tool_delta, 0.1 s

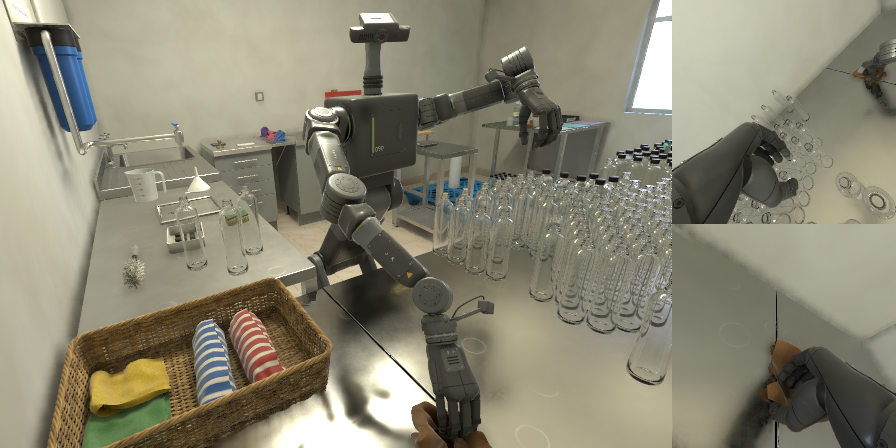R 202 588 476, 1 100 -5, 13 -5 -99, 32, tips 15 23 124, 21 70 125, 4 70 125, -12 71 122, -27 73 109. L 522 181 977, 0 100 0, -32 0 95, 31, tips 15 -24 124, 21 -70 125, 4 -70 125, -13 -71 122, -28 -73 109. Base. Camera 604, -2 38 93, 100 4 0

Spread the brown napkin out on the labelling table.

R500500501500500500494t500504500i500495500m500495500r500495500l500496500 L500500500500500500499t500499500i500501500m500500500r500500500l500499500 B500500500
